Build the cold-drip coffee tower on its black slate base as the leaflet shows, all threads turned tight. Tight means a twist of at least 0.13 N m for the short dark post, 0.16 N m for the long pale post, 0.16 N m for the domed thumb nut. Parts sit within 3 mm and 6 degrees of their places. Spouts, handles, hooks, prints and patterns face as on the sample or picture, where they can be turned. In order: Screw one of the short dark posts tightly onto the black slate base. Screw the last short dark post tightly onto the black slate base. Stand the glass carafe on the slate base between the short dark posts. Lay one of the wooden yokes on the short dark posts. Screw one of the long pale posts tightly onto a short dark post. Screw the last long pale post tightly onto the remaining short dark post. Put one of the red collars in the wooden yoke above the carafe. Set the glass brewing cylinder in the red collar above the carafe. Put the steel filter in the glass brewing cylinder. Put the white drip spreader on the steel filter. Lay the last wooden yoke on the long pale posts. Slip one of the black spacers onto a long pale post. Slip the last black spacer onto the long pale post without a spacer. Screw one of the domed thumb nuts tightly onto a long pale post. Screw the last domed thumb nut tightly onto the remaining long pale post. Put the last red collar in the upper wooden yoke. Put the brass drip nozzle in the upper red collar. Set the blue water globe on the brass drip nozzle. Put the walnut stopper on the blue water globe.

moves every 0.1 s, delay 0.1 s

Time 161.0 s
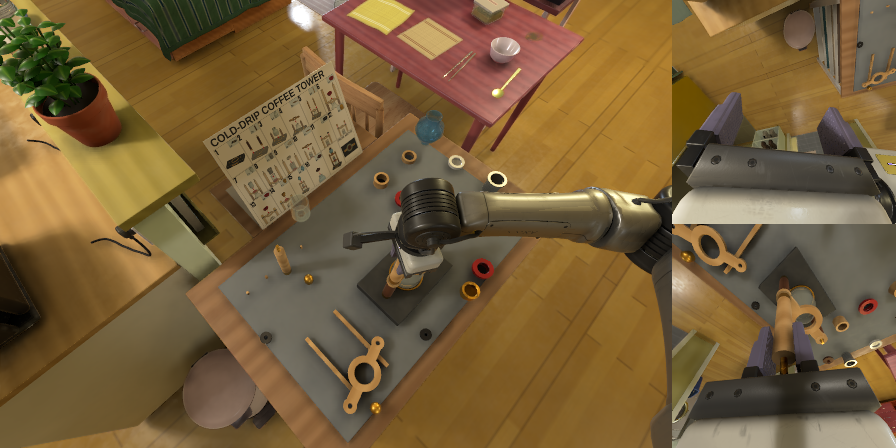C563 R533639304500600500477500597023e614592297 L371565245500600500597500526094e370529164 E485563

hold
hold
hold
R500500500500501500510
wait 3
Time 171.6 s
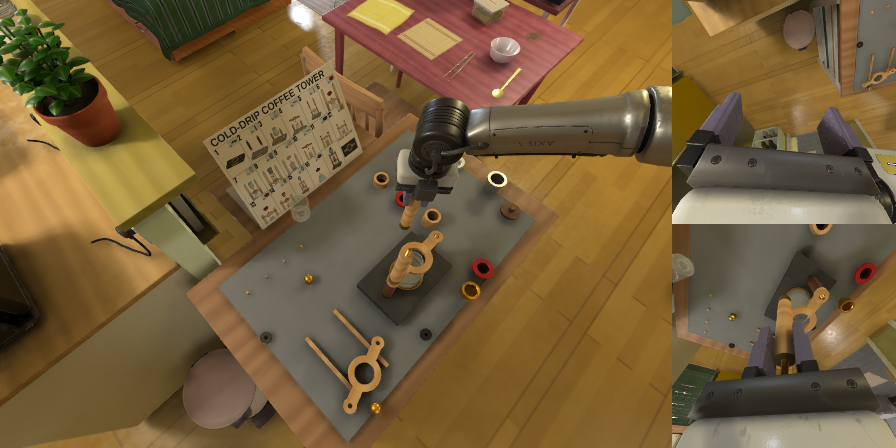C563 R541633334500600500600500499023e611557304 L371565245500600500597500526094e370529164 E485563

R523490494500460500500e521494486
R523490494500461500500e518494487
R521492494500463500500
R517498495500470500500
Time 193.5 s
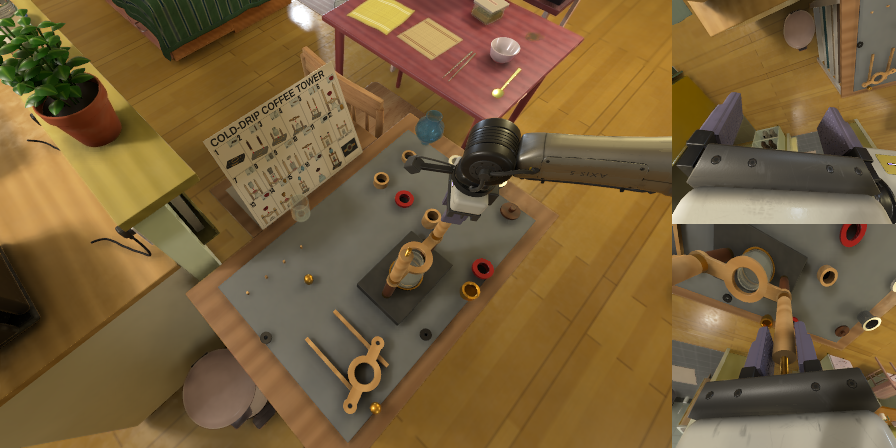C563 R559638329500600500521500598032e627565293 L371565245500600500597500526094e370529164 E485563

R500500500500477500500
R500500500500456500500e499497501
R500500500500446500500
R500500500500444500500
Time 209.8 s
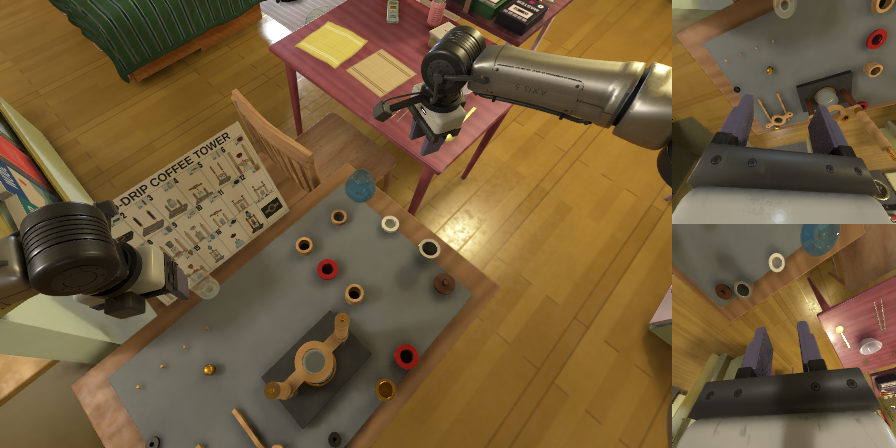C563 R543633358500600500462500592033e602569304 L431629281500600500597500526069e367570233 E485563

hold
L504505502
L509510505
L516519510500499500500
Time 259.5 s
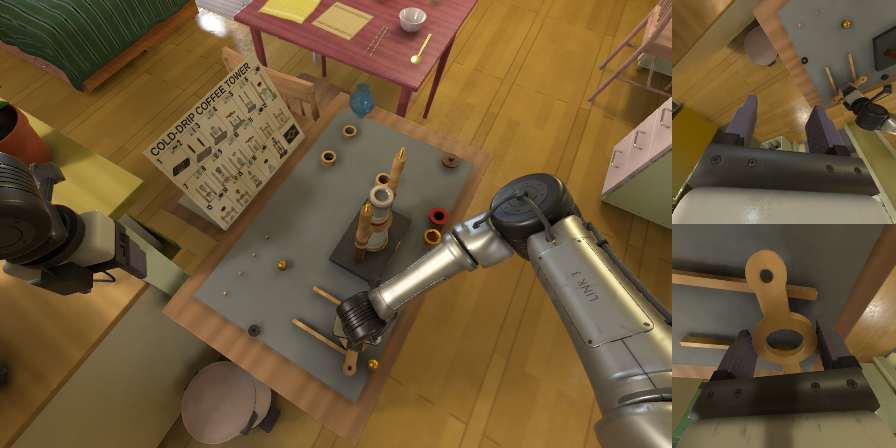C563 R510700278500600500598499479073e571607305 L423611283500600500595500530061e364565226 E485563

R519451511500503500500e526462509
R529451518500504500500
R535455521499504500500
R540460524499504500500
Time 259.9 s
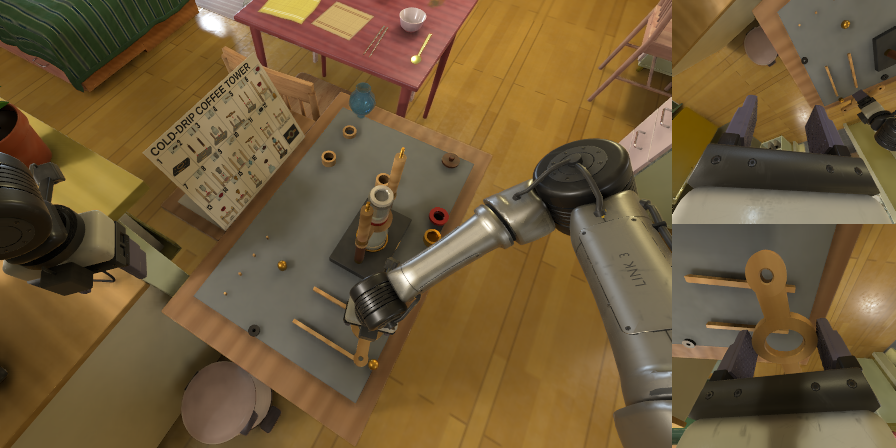C563 R517680282500600500597500476073e582592308 L423610283500600500595500530061e364565226 E485563

R542464526500505499500
R540464529500506499500e553473480
R535462532500506500500e547477477
R525460537500506500500e533476482
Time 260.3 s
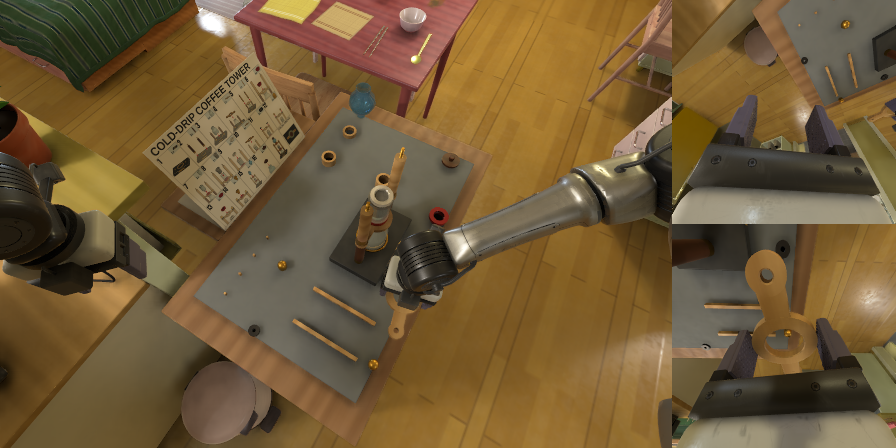C563 R534664293500600500595500469073e605577303 L423610283500600500595500530061e364565226 E485563

R514458542500506500500
R501458543500506499500
R489459544500506499500
R478463544501505500500
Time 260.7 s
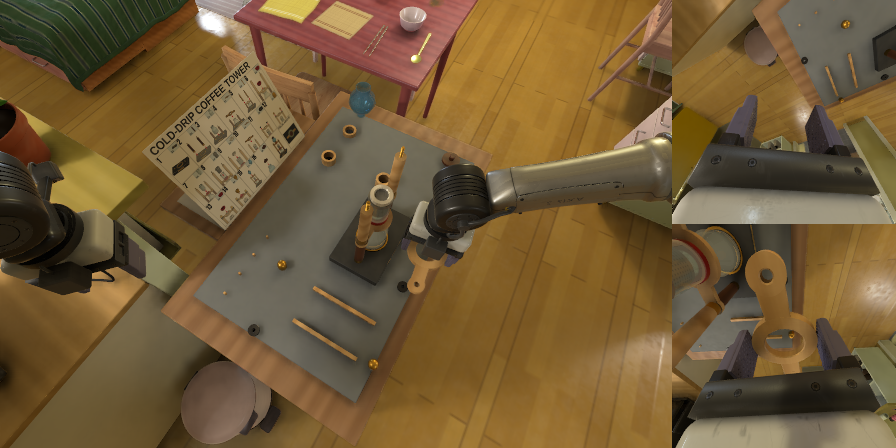C563 R541645310500600499592499460073e614567297 L423610283500600500595500530061e364565226 E485563

R473465542501505500500e472482515
R472467540500505500500e469483515
R472470538500505500500e468486514
R477479531500504500500
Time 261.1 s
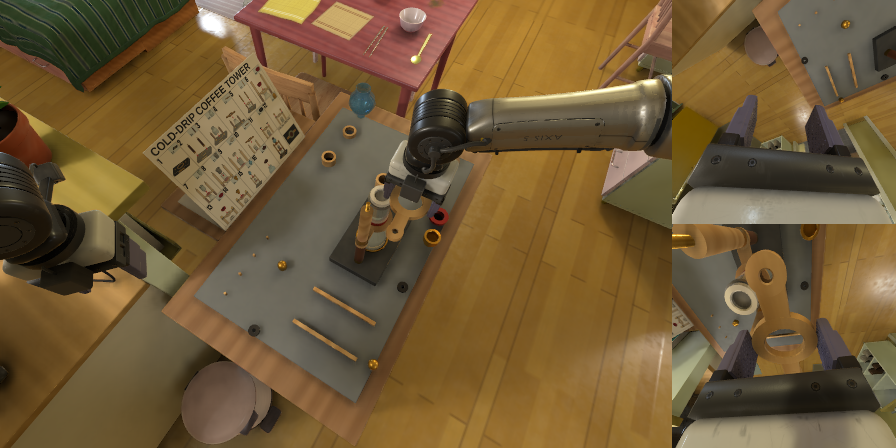C563 R530630328501600499588499453073e604560303 L423610283500600500595500530061e364565226 E485563

R481488525501503500500
R489500515
R494507507
R498507503
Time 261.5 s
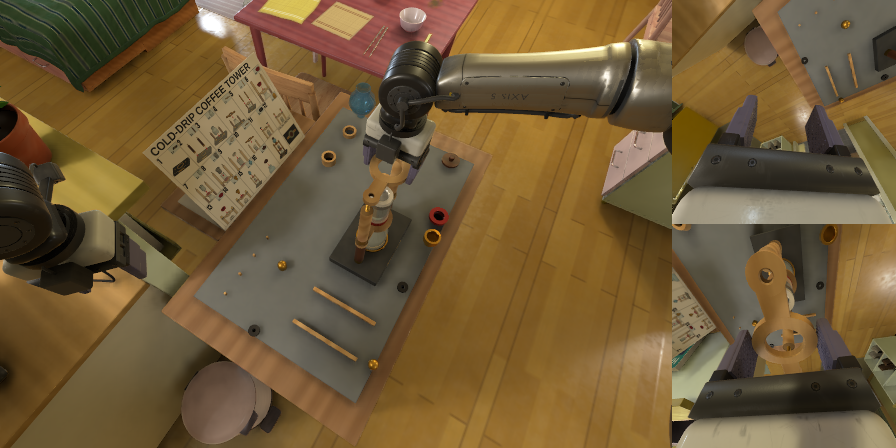C563 R522625339501600500586499449073e594558307 L423610283500600500595500530061e364565226 E485563

hold
hold
hold
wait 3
R501504500
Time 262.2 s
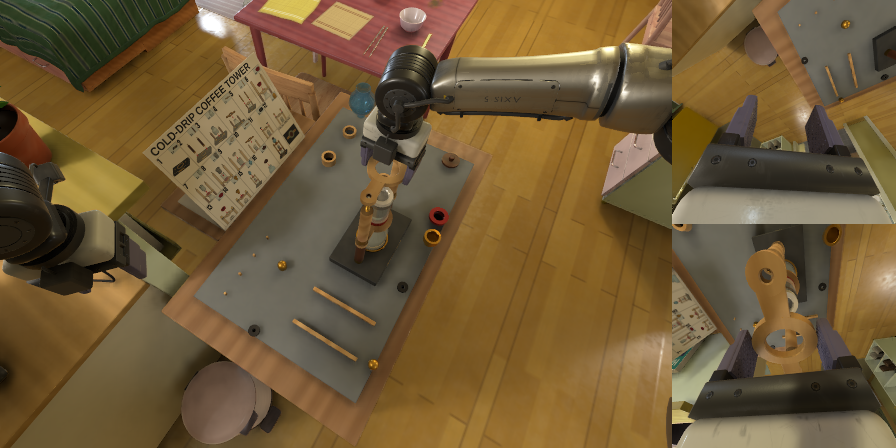C563 R521626340501600500586499449073e593559307 L423610283500600500595500530061e364565226 E485563

R501508500
R500511500
R500513500
R500515499
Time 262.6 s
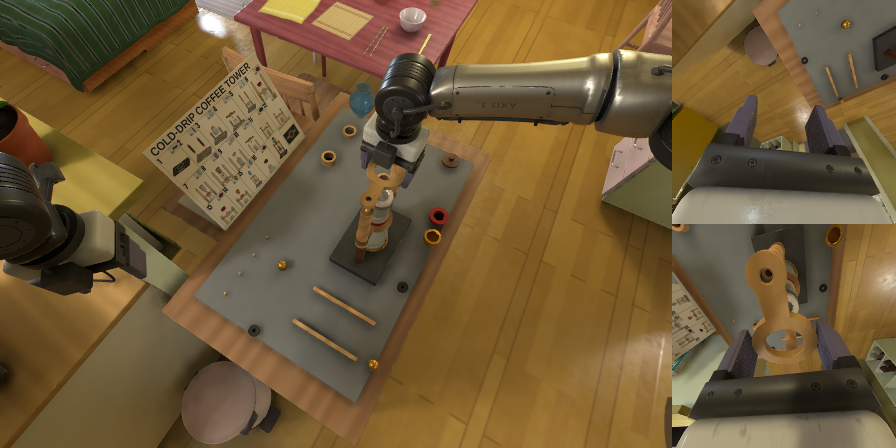C563 R521630340500600500586500449073e593560307 L423610283500600500595500530061e364565226 E485563

R500516499
R500514500
R500510500
R500505500
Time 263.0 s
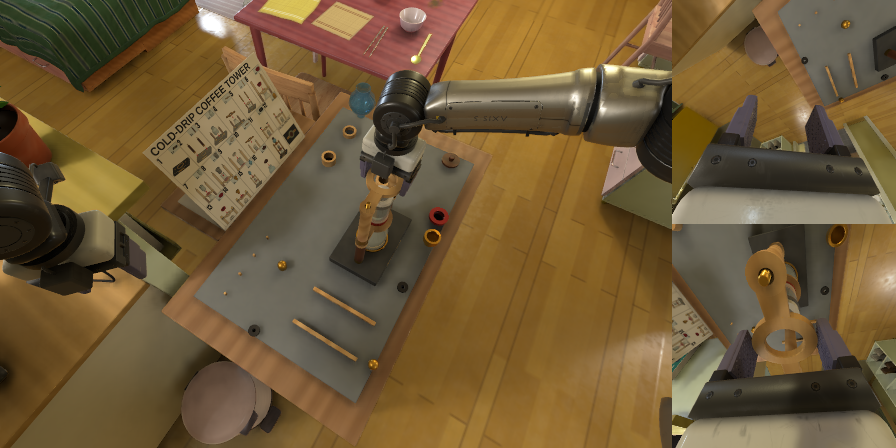C563 R522636340501600500586499449073e592564308 L423610283500600500595500530061e364565226 E485563

hold
hold
hold
hold
R500501500500500500510
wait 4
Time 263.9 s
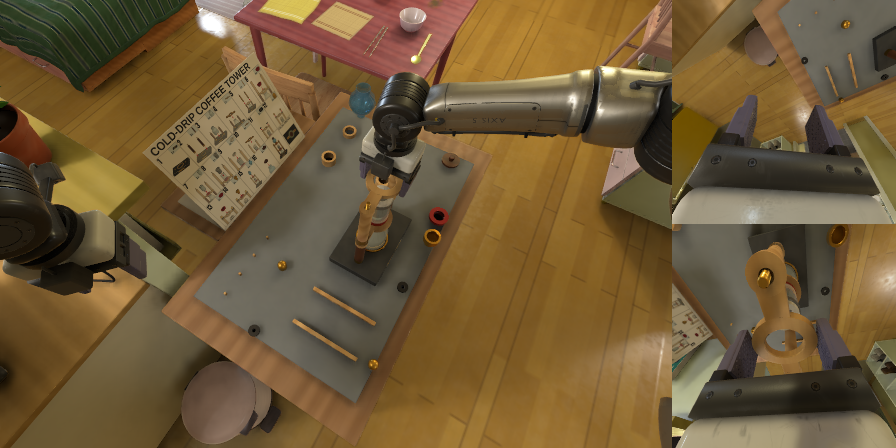C563 R522637340501600500586499449073e592564308 L423610283500600500595500530061e364565226 E485563

hold
R500500500
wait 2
R500494500
R500486500500500500461
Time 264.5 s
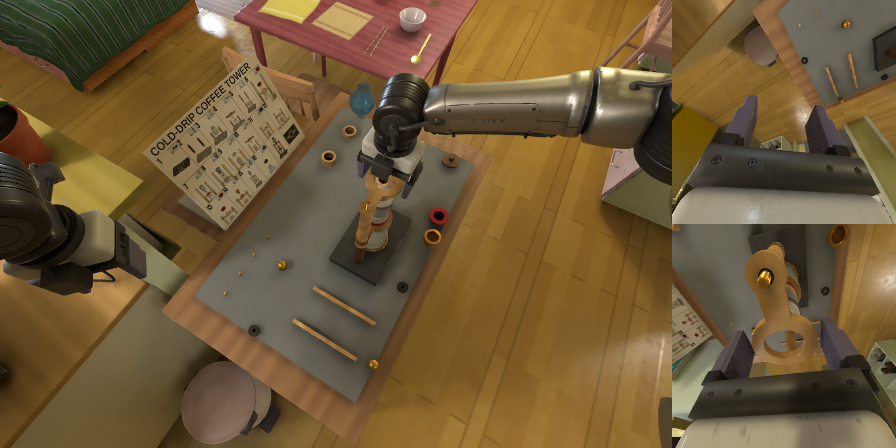C563 R522637340501600500586499449083e592564308 L423610283500600500595500530061e364565226 E485563

R501477499500498500500
R502472496500495500500e507484496
R505475491500488500500e509484495
R508484486500481500500
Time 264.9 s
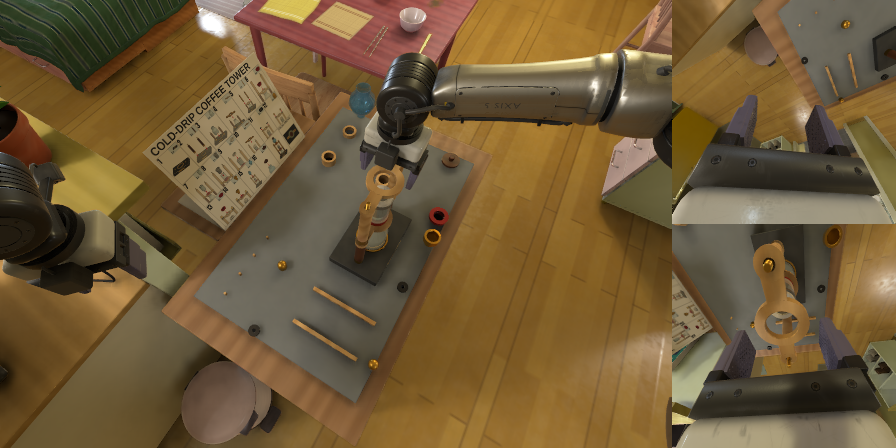C563 R522627339500600500589500454075e594560307 L423610283500600500595500530061e364565226 E485563

R512496479500472500500
R515505474499465500500
R516512471499461500500
R516516470500460500500e519505491
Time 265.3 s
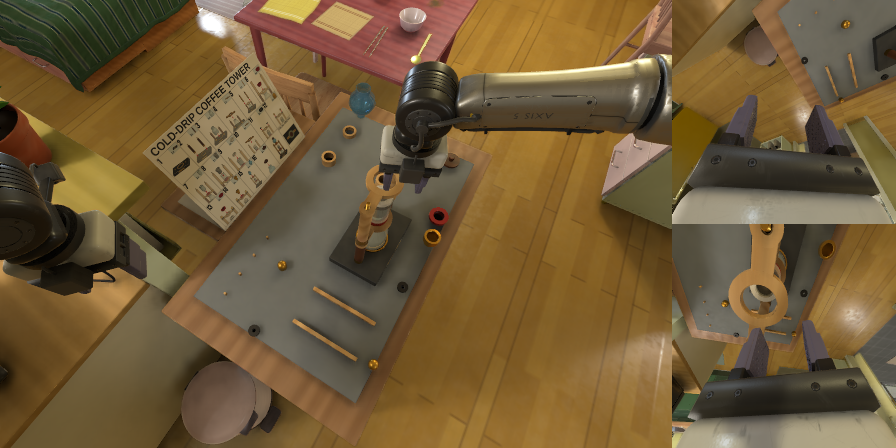C563 R528626329500600500600500497044e601558304 L423611283500600500595500530061e364565226 E485563

R517517469500460500500
R517517470500460500500
R516522470500460500500
R515528472500462500500
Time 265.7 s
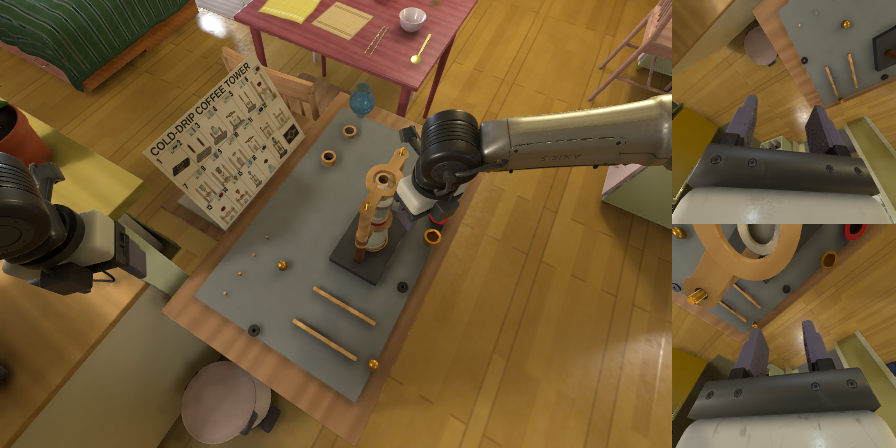C563 R535633316500600501584500554044e610561300 L423610283500600500595500530061e364565226 E485563

R513539477499469499500e507515497
R509549483499478499500e499520502
R504556491500488500500e492526505
R502561497
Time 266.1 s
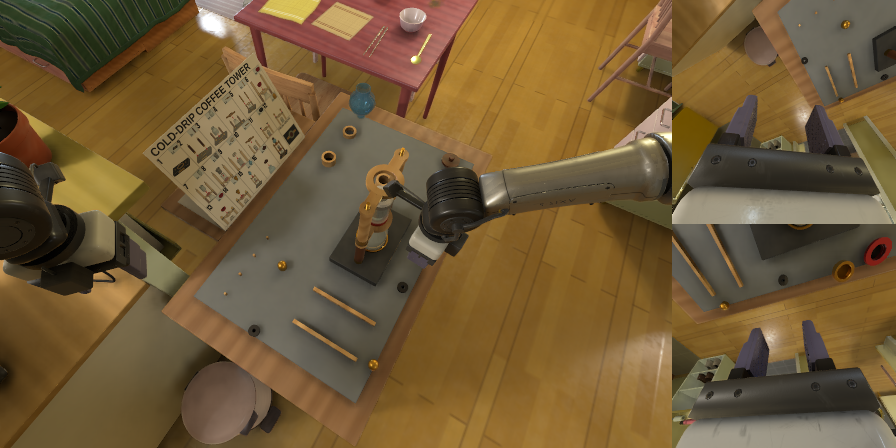C563 R540652307501600500556500583044e613569298 L423611283500600500595500530061e364565226 E485563

R501563500
R500563500500500500500
R500563500
R500561500
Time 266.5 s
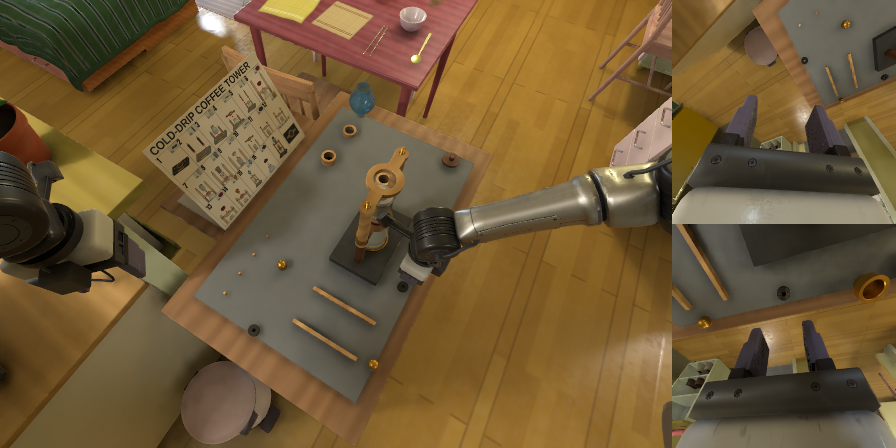C563 R540678307501600500554500584044e607582301 L423610283500600500595500530061e364565226 E485563

R500554500e481530501
R500544500
R499531501
R500520500
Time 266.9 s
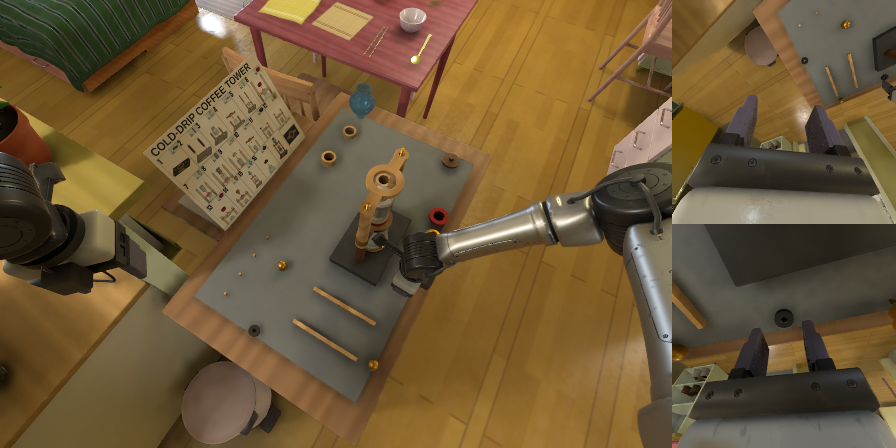C563 R540701307501600500554500584044e599597301 L423611283500600500595500530061e364565226 E485563

R500509501
hold
hold
hold
hold
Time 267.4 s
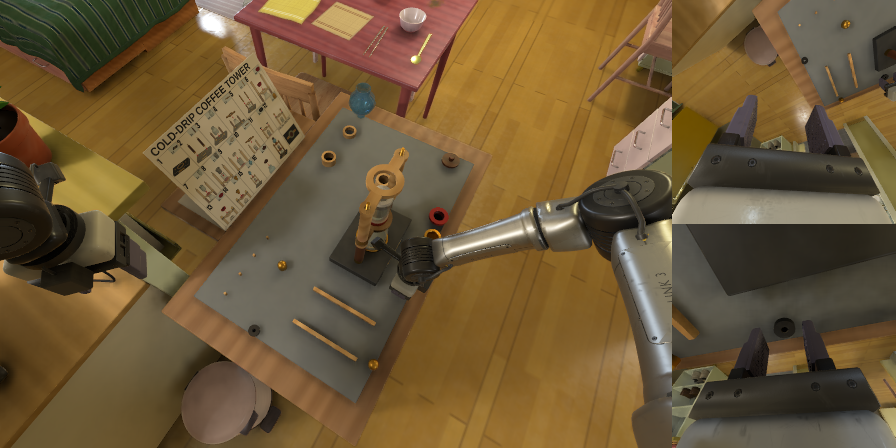C563 R540704307501600500554499584044e597600301 L423611283500600500595500530061e364565226 E485563

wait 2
R500505500
R500510500
R500512500
R500510500
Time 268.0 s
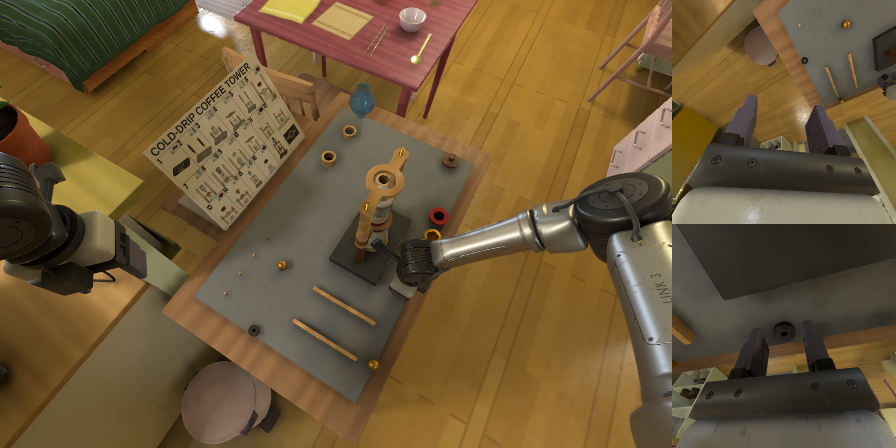C563 R540707307501600500554499584044e597602301 L423611283500600500595500530061e364565226 E485563

R500506500
R500502500
hold
R500500500500500500476
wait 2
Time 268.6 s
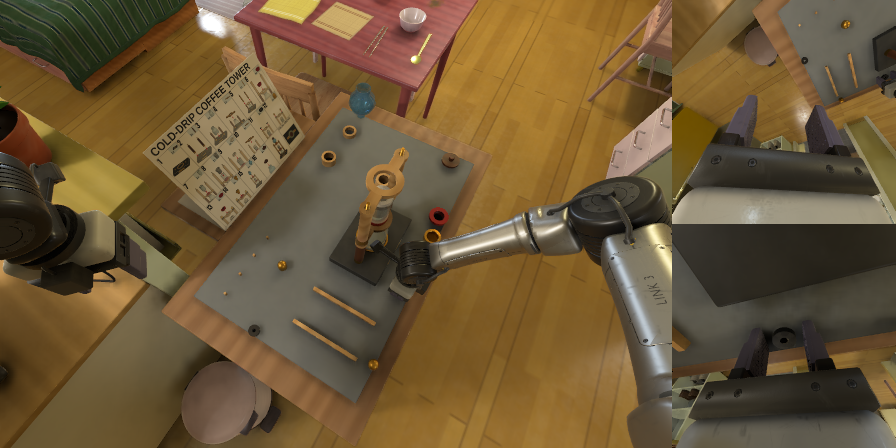C563 R540709307501600500554499584044e595603300 L423611283500600500595500530061e364565226 E485563

hold
hold
hold
hold
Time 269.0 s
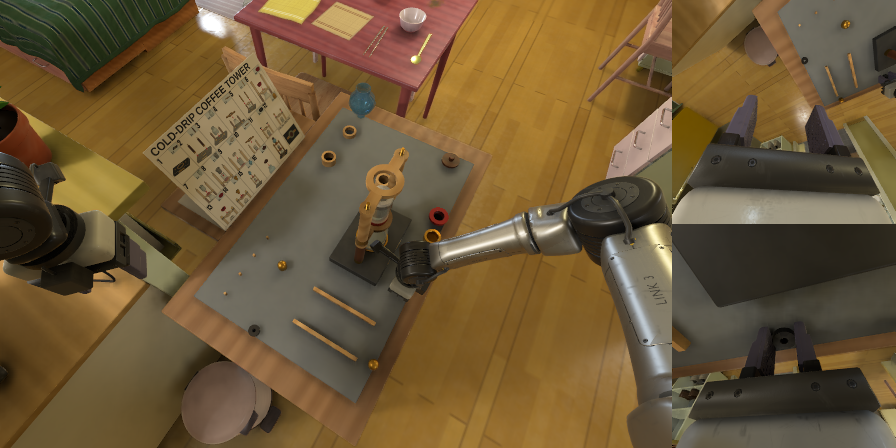C563 R540709307501600500554499584026e595603300 L423611283500600500595500530061e364565226 E485563

hold
R500494500
R500487500
R501476501
R501465500
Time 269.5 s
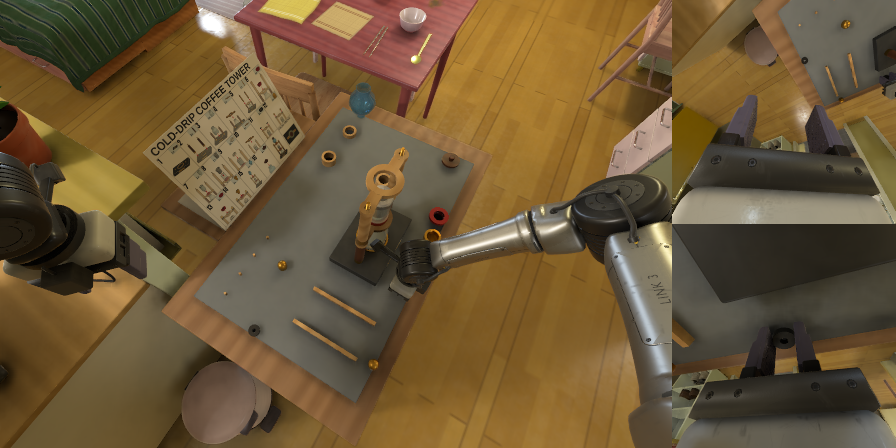C563 R540706307500600501554499584026e596602301 L423611283500600500595500530061e364565226 E485563

R500453500
R500445500
R501440502
R503439506500501500500e517462498
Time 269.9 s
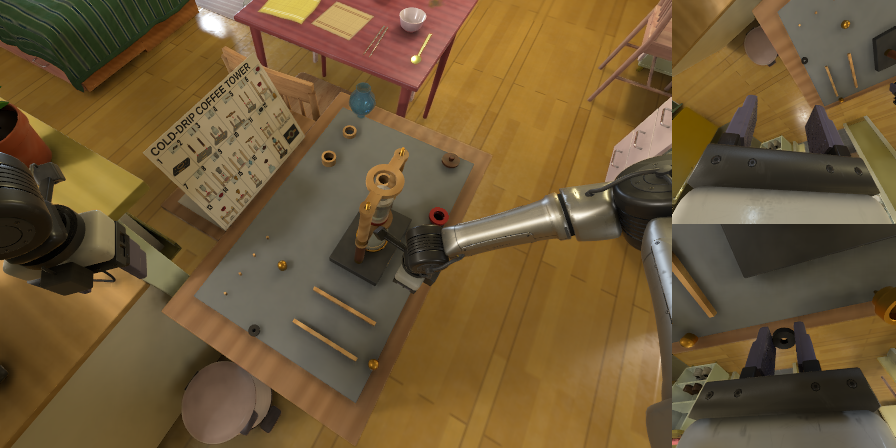C563 R540687307500600501554499584026e604590301 L423611283500600500595500530061e364565226 E485563

R507441516500502500500
R511445526499504500500
R515452535499505500500
R517458542500506500500
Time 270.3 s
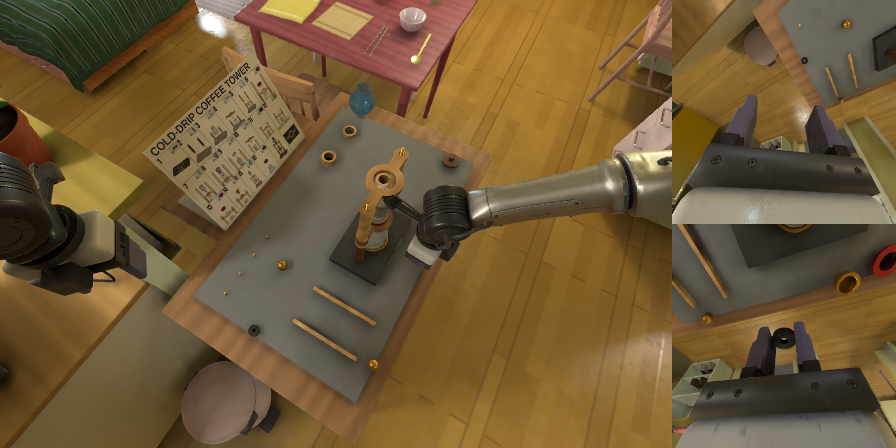C563 R543662314500600501557499582026e612575299 L423610283500600500595500530061e364565226 E485563

R513460546500507499500
R504459547500508500500
R491459545500507500500
R481460542500507500500e475481514
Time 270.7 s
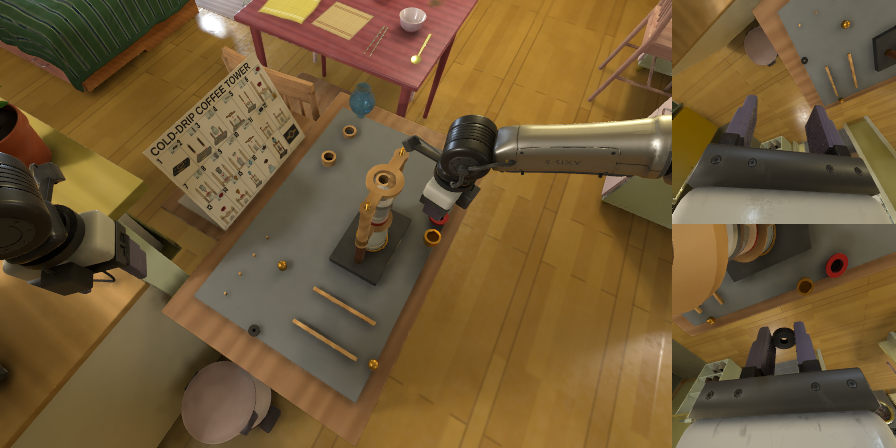C563 R547644332500600500565500576026e614567298 L423610283500600500595500530061e364565226 E485563

R472463537501507500500
R469467532501506500500
R472477526500505500500
R477486521500504500500
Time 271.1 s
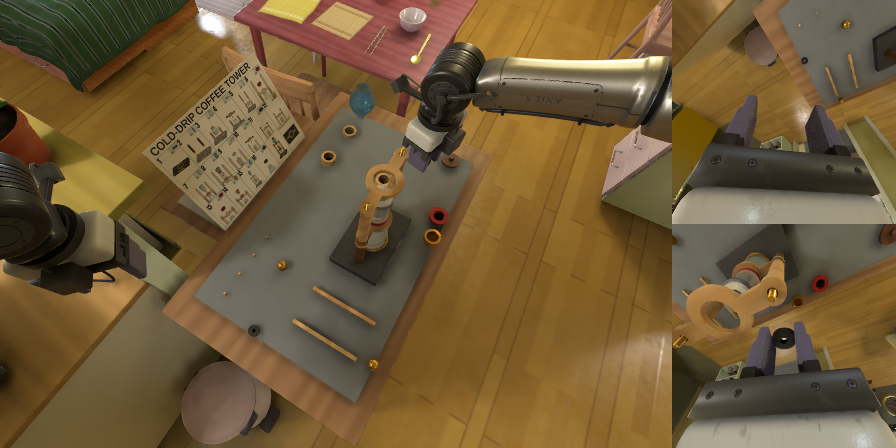C563 R537628348500600500572500569026e602560304 L423610283500600500595500530061e364565226 E485563

R486498513500503500500
R493506506
R498507502
hold
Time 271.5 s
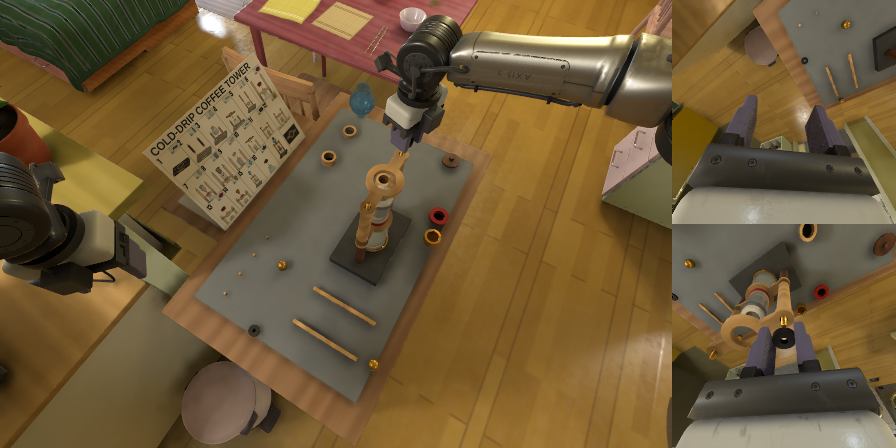C563 R530626355500600500575500566026e593560307 L423610283500600500595500530061e364565226 E485563

hold
hold
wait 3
R500504500
R500507500
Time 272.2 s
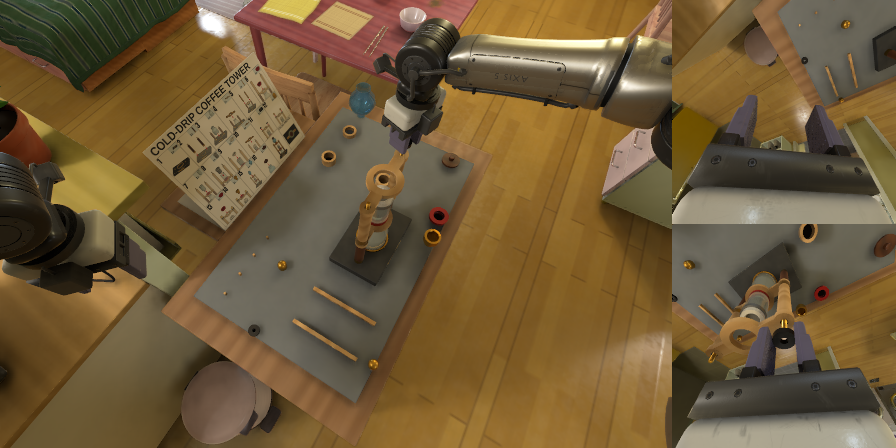C563 R530627355500600500575500566026e593560307 L423610283500600500595500530061e364565226 E485563

R500509500
R500508500
R500510500
R500512500
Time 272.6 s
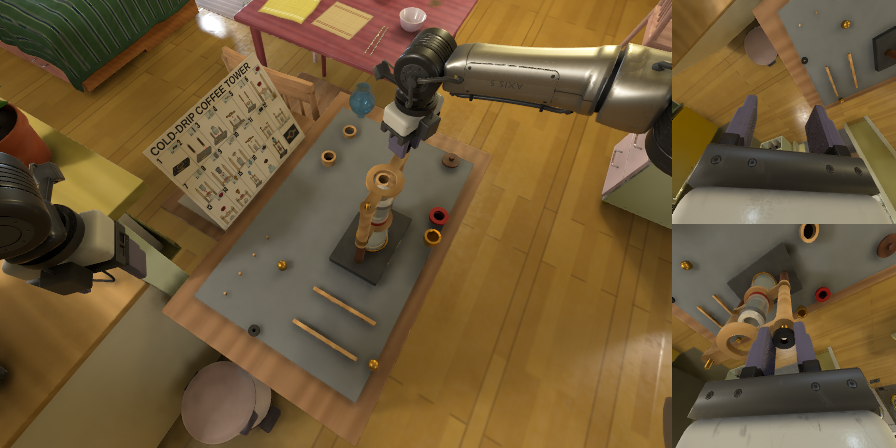C563 R530630355500600500575500566026e593562308 L423610283500600500595500530061e364565226 E485563

R500511500
R500507500
R500503500
hold
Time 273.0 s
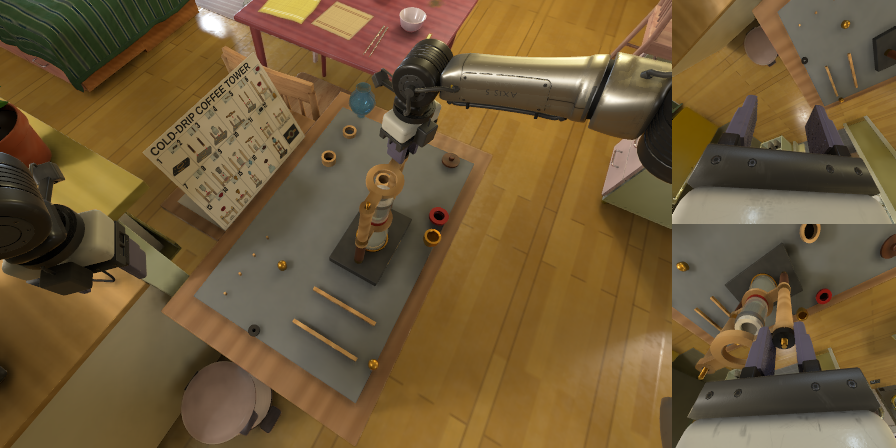C563 R530634355500600500575500566026e593564308 L423610283500600500595500530061e364565226 E485563

hold
hold
hold
R500502500500500500511
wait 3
